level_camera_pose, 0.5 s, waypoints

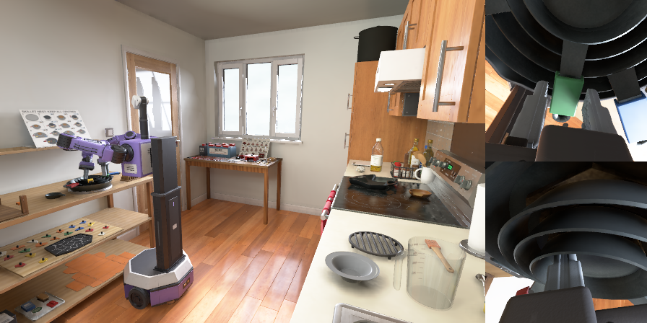R -1178 492 1908, 13 84 -52, 73 28 63, 0. L -1030 458 1921, 1 100 0, -13 0 99, 39. Base. Camera 574, 0 19 98, 100 0 0
R205623727513584448573528563000 L242615730501600500487500599039 B500500500

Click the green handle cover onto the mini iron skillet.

R205616727513585448573527563000 L236606723500600504488496599039
